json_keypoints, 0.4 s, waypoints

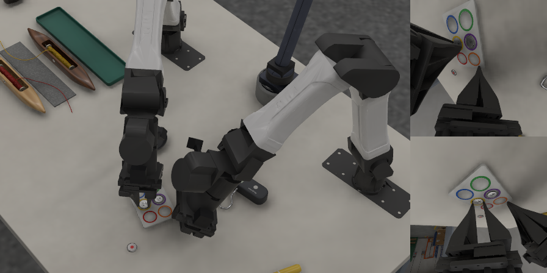R 431 12 19, 35 29 -89, -63 78 0, 19. L 407 76 17, 42 -29 -86, -60 63 -50, 0. Camera 931 627 1145, -48 -44 -76, -69 72 2
{"right": {"points": [388.8, -22.1, 126.1, 443.6, -2.6, 19.4, 419.1, 27.6, 19.4]}, "left": {"points": [355.8, 110.6, 120.3, 400.7, 82.5, 12.2, 412.6, 69.9, 22.2]}}

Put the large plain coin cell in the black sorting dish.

{"right": {"points": [389.7, -20.6, 137.9, 444.5, -0.5, 31.4, 421.1, 28.3, 31.3]}, "left": {"points": [356.5, 109.8, 120.9, 401.3, 81.7, 12.7, 413.5, 69.0, 23.0]}}
